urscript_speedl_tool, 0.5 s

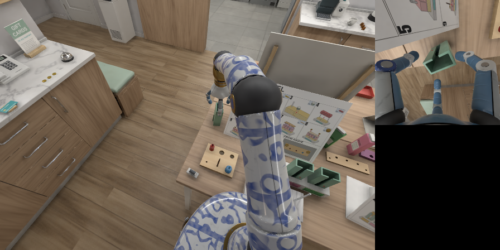R 156 609 553, 10 99 4, -90 11 -42, 82, tips 0 -50 146, 42 24 146, -42 25 147. Base. Camera 731, 0 81 58, 100 0 0

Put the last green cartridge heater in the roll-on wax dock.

speedl(in_tool([-0.001, 0.003, 0.030, 0.00, 0.00, 0.00]), a=5)
rq_move(138)
set_thumb([0.000, 0.015, 0.000])
set_index([-0.011, -0.007, 0.000])
set_middle([0.011, -0.007, 0.000])
set_base([0.000, 0.000, 0.000])
